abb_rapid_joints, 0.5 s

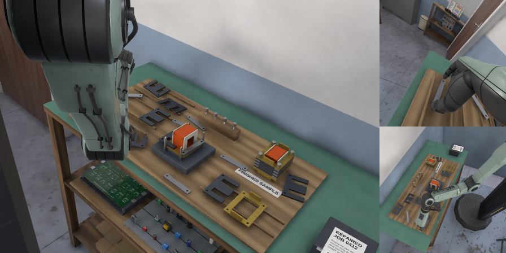R joints -41 25 75 24 -72 -36, 490 489 39, -7 1 -100, 24 97 0, 51, tips 19 8 149, 20 104 150, 8 52 90, -13 48 80. Torso joints 723. Base. Camera -172 -339 744, 68 44 -59, 59 -80 9
MoveAbsJ [-41.0,25.2,74.7,24.4,-71.7,-35.7], vmax, fine, tool0;
g_MoveTo 51.1;
Set_thumb [19.5,8.0,148.9];
Set_index [19.7,104.3,150.2];
Set_middle [7.9,52.2,89.7];
Set_ring [-13.3,48.4,79.6];
Set_torso [722.7];
Set_base [0.0,0.0,0.0];

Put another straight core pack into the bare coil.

MoveAbsJ [-41.0,25.3,72.0,24.7,-69.3,-36.9], vmax, fine, tool0;
Set_thumb [19.4,8.1,148.9];
Set_index [19.7,104.4,150.2];
Set_middle [7.9,52.2,89.8];
Set_ring [-13.3,48.5,79.5];
